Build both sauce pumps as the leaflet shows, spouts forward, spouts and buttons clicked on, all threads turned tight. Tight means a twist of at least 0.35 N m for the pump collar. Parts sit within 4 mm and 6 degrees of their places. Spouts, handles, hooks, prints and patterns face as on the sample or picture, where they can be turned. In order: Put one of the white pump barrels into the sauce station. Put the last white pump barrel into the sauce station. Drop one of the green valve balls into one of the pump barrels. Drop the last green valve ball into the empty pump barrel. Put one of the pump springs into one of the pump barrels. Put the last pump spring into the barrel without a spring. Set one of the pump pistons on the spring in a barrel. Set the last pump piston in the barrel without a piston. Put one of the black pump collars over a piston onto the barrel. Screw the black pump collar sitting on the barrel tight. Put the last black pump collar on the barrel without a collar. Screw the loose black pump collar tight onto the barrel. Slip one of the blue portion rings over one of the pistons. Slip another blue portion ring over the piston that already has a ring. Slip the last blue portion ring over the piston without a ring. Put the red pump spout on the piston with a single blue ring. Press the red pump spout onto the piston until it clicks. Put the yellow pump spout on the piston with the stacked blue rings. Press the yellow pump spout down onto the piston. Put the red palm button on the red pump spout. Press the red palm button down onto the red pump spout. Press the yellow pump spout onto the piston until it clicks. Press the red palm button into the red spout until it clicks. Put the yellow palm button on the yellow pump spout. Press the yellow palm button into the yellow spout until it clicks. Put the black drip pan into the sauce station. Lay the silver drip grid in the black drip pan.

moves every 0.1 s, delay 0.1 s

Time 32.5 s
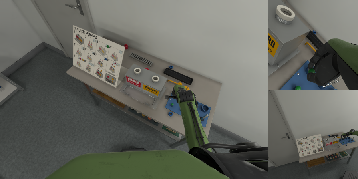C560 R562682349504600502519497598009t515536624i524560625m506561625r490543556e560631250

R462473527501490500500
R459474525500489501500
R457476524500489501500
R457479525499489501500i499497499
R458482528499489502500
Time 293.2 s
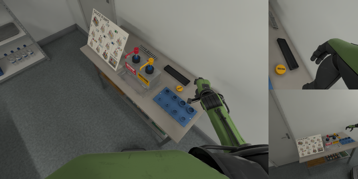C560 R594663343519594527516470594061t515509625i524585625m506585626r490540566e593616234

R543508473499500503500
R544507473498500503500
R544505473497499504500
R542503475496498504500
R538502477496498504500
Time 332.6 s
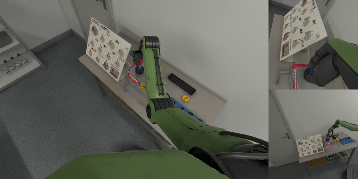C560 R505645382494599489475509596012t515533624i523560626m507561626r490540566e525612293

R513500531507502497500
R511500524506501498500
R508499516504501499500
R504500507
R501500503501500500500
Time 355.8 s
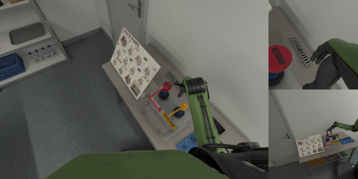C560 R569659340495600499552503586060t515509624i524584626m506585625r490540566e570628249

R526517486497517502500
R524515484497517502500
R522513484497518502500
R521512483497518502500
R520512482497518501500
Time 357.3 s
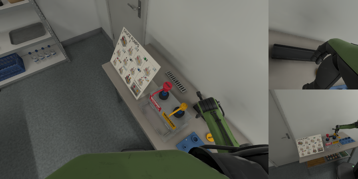C560 R605685307490600500599510497060t515509624i524584626m506585625r490540566e587620235

R523517476500518496500
R522517476499518496500
R521517476499517496500
R520518477499517496500
R518519478498517496500
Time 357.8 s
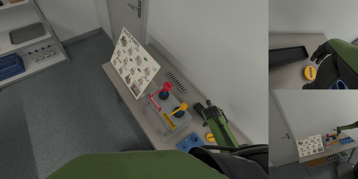C560 R617695294498600501593503464060t515509624i524584626m506585625r490540566e588619234

R515519481498516497500
R511519485499515497500
R507516490499512498500
R503512495499508499500
R500506498500504500500
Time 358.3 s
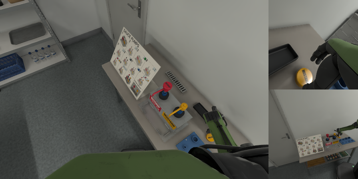C560 R622704287502600499582498443060t515509624i524584626m506585625r490540566e586621238

hold
hold
R500500500
hold
R500501500
R500506500500503500500
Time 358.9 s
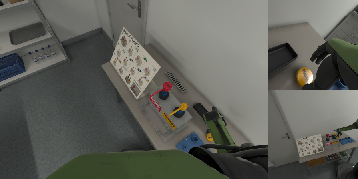C560 R622705287502600499581498441060t515509624i524584626m506585625r490540566e585622239

R500512500500505501500
R500516500501507501500
R501518500501508501500
R500515500500506501500
R500511500500504501500
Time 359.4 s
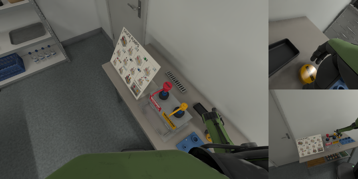C560 R623713287500600500574500433060t515509624i524584626m506585625r490540566e582623248

R500506499501503500500
hold
hold
Rt500505500i500497500m500496500
Rt500506500i500496500m500495500
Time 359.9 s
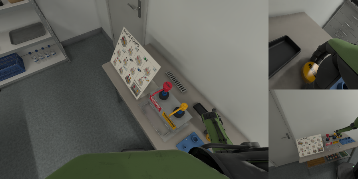C560 R623715287500600500572500430060t515509624i524584626m506585625r490540566e581623249

Ri500496500
Rt500504500i500495500m500495500
Ri500495500
Rt500508499m500496499
Rt501520497i499490499m500491498r500500497
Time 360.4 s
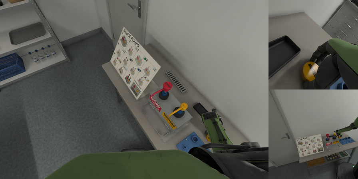C560 R623715287500600500572500430049t515515624i524580626m506578625r490540566e581623249

Rt502526494i498487498m500488497
Rt501519496i499490498m500489497r500500497
Rt500514498i499491499m500490499r500500497
Rt500510498i499494499m500492499
Rt499507499i499496499m500494499r500500497
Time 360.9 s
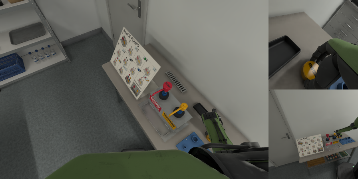C560 R623715287500600500572500430044t516519624i524578625m506578625r490541562e581623249

R500500501500499501500t499505499m500495499r500500497
R500495501500496500500t500504500i500498500m500496500r500501498
R500488501500493500500t500503500i500499501m500497500
R498481504500489500500r500501501
R495475508500486501500t500503500i499500500r500500502
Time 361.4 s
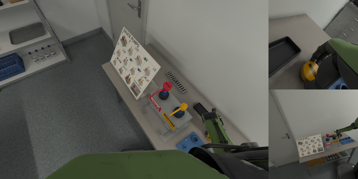C560 R622713287500600500575500434046t515516624i524577625m506577625r490541558e582623245

R490473513499484502500m500498500r500499503
R487473517499482503500t500502500r500499503
R485473518500481503500i501500500
R483474516500482503500r500500502
R483474515500482503500
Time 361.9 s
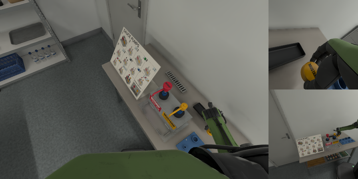C560 R617698294496600499592503461047t515516625i523578625m506578626r490541562e587621236

R483474515501481502500i500499500r500500502
R482473514501481502500
R481473514500482501500
R481473514501482501500
R482474514501482501500t500502500
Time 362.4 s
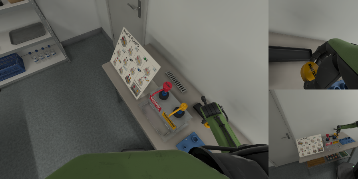C560 R608683302494600498600506495047t515516625i524578626m506578626r490541564e590618231

R482474514501481500500
R482473516501481500500
R482473518501482499500
R482473519501482499500
R481474518501481499500
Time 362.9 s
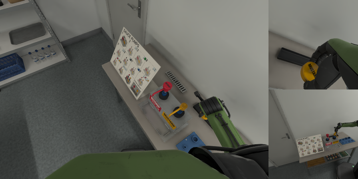C560 R597667311496600497594505533047t515516625i524578626m506577626r490541564e592617231

R480474516501481498500
R477475514501482498500
R475477511500482499500
R472478507500481499500
R470478503501481499500
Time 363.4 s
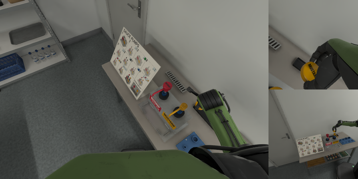C560 R585653319500600498577502564047t515516625i524578626m506577626r490541564e589619234

R469479499501482499500
R469481496501482499500
R471486494501482499500
R475491493501484499500
R482499495501488500500
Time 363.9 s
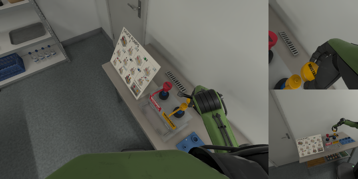C560 R570643318503600500550498586047t515516625i524578626m506577626r490541564e582623232

R489506497501492500500
R495507498500496500500
hold
hold
hold
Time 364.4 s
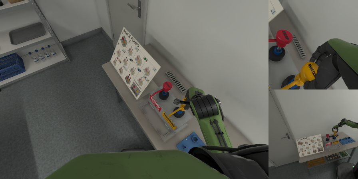C560 R566645316504600501541497591047t515516625i524578626m506577626r490541564e580623229

R499506500500499500500
R499511500500498501500
R500512500
R501511500
R500510500500500501500
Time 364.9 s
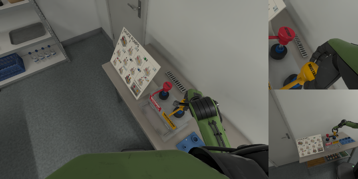C560 R566649316503600501540498592047t515516625i524578626m506577626r490541564e580623227

R500508500
R500505500
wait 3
Rt500501500m500499500
Rt499500500m500499500
Rt500498500i500502500m500502500
Rt500497500i500503500m500503500
Rt500496500i500505500m500505500
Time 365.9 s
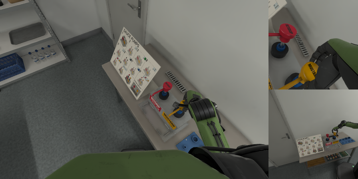C560 R566652316502600501540498592049t515514625i524578626m506578626r490541564e579623225

hold
Rr500500501
hold
Rr500500501
hold
R499497500
R499491500500502500500
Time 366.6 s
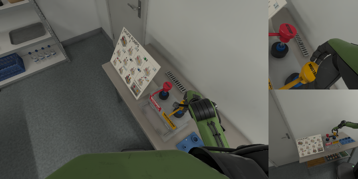C560 R566652316502600501540498592057t515511625i524583626m506583626r490541565e579623225

R500487500500503500500
R500487500500503500500
R500491500
R500496499499501500500
hold
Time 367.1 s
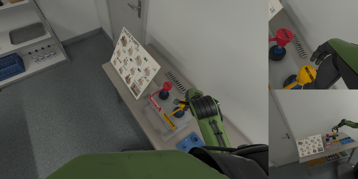C560 R566646316502600501543498590057t515511625i524583626m506583626r490541566e580623228

R500500500500500500500
hold
R500500500
Rt500508500i500492500m500491500
Rt500511500i500488500m500487500
Rt500511500i499488500m500487500
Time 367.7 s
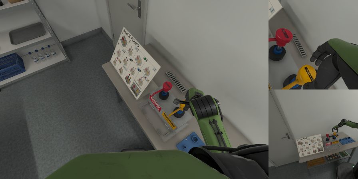C560 R566646316502600501543499590049t515514625i524579626m506578626r490541566e580623228

Rt500511500i499487500m500487500
Rt500511500i500494500m500494500
Rt500505499i500494499m500494499
Rt500506499i500496499
Rt501506498i500495499m500495498
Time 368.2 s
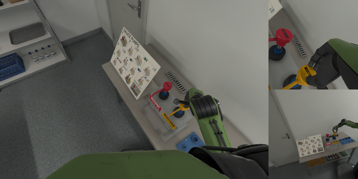C560 R566646316502600501543499590020t515529624i524564625m506563626r490541566e580623228

Rt500502500i500498500m500499500
Rt501505499i500498500m500497499
Rt501514495i499494498m500493497r500500497
Rt500502500i500499500m500499500r500499500
Rt499495502i500502501m500503502r500500501
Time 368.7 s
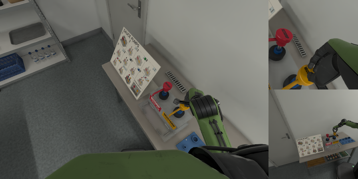C560 R566646316502600501543499590001t516541621i523557624m506556623r490541564e580623228

Rr500500502
Rm500503501
hold
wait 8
R500502500
R501506500
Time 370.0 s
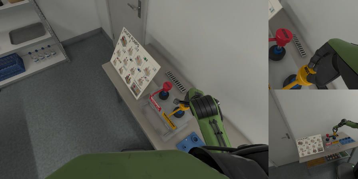C560 R566647316502600501543499590014t515532624i523561625m506561625r490540566e580623228

R501508499
R501509499500500501500
R502511498
R504514498
R506518498
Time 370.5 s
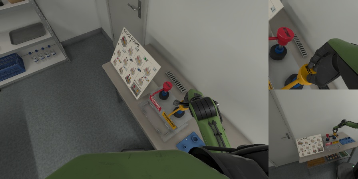C560 R566648317501600502543498590013t515532624i523561625m506561625r490540566e581623228

R507521498
R508522498497501500500t500499501i501501500
R502502504500500500500t500498501m500500501
Rt500497501
hold
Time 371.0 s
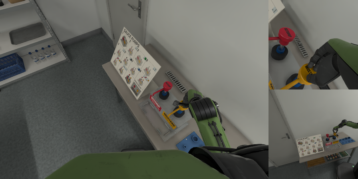C560 R565648317500600504542497591015t515532625i524562625m506562625r490540566e580623226

Rt500499500
Ri499500500
hold
hold
hold
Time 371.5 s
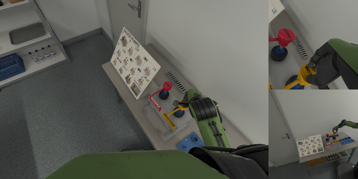C560 R565648317500600503542497591016t515531624i523562625m506562625r490540566e580623226

Rt500501500
Ri500499500
R503503500499500499500
R504503500t500501500m500499500
R504503500499500499500
